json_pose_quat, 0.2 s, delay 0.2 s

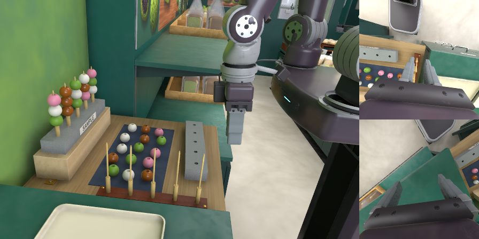R 218 -404 259, 0 0 -100, 43 90 0, 94. L 295 216 186, -10 0 -100, 1 100 0, 26. Base. Camera 393 740 450, 3 -91 -42, -99 -8 9
{"right": {"position": [0.218, -0.404, 0.259], "rotation": [0.002, 0.222, 0.975, 0.001], "gripper": 0.094}, "left": {"position": [0.295, 0.216, 0.186], "rotation": [0.050, -0.004, -0.999, -0.001], "gripper": 0.026}, "base": [0.000, 0.000, 0.000]}

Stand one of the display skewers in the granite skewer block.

{"right": {"position": [0.219, -0.404, 0.259]}, "left": {"position": [0.313, 0.217, 0.116], "rotation": [0.051, 0.000, -0.999, -0.001]}}
